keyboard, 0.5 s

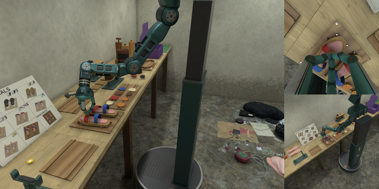R -316 582 975, -2 100 -1, 2 1 100, 3, tips 0 -10 152, 9 5 152, -8 5 151. Base. Camera 1465, 0 44 90, 100 0 0

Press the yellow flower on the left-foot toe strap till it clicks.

> r4 w1 z6 thumb 0 17 -11 index -19 -11 -15 middle 19 -11 -15
